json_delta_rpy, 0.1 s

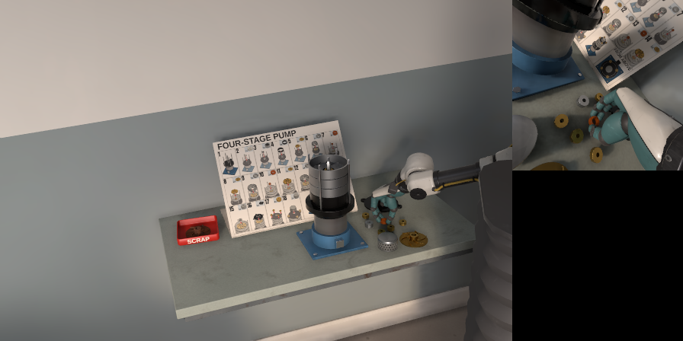R 366 -498 16, 0 0 -100, 87 -49 0, 13, tips 15 32 124, 24 60 125, 6 60 125, -10 40 63, -21 39 57. Base. Camera 247 947 880, 31 -85 -43, -95 -30 -9

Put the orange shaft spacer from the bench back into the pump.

{"arm": {"position": {"x": 0.1, "y": 0.4, "z": 6.4}, "grip": 0.00, "ring": {"ring_x": 0.0, "ring_y": -0.1, "ring_z": -1.4}, "little": {"little_x": 0.1, "little_y": 0.1, "little_z": -1.2}}}
